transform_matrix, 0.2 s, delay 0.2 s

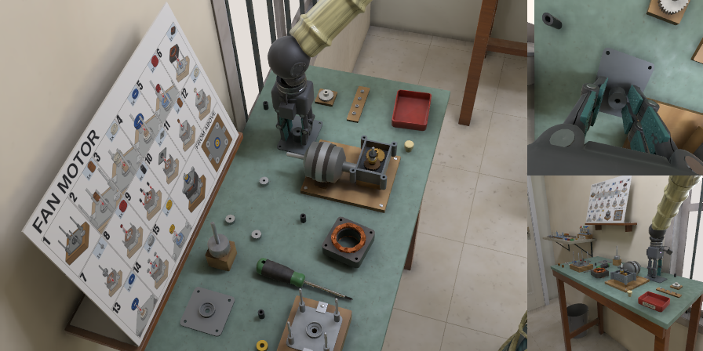R 843 -171 34, -1 0 -100, -100 -1 1, 35. Camera 446 786 1278, 27 -53 -80, -93 -34 -9
matrix: 0.011 -1.000 -0.007 0.843 -1.000 -0.011 -0.001 -0.171 0.001 0.007 -1.000 0.034; gripper: 0.035

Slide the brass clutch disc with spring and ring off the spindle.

matrix: 0.011 -1.000 -0.007 0.832 -1.000 -0.011 -0.001 -0.168 0.001 0.007 -1.000 0.084; gripper: 0.033
